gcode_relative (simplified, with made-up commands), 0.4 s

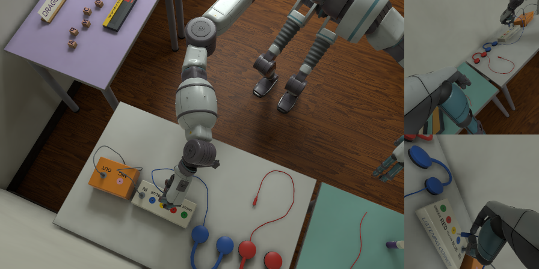R 1097 -8 892, 30 -49 -81, 89 45 6, 0, tips 25 43 134, 27 68 136, 9 56 78. L 532 553 1002, 0 0 -100, -100 0 0, 119, tips 21 13 152, 30 -130 154, 6 -130 154. Base. Camera 1167 222 2106, -26 -20 -94, -61 79 0

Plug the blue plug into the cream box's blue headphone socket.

T1 G91 G1 X24.3 Y-18.3 Z-3.2 A-9.4 B-5.5 C15.8 S0.0
